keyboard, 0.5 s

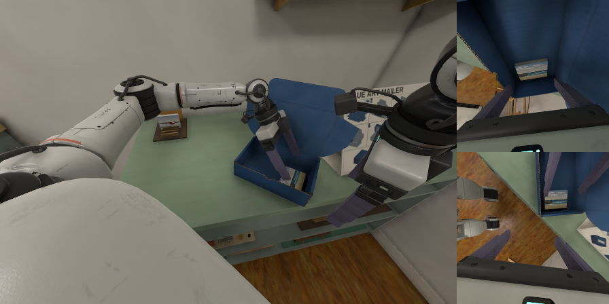R 249 284 174, 9 99 10, 68 -14 72, 120. L 208 370 348, 52 80 -29, 52 -2 85, 115. Base. Head 39 42. Camera 460, 0 68 74, 100 0 0

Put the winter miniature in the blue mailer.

L> a100 r71 w50 i18 e5 j9 z5
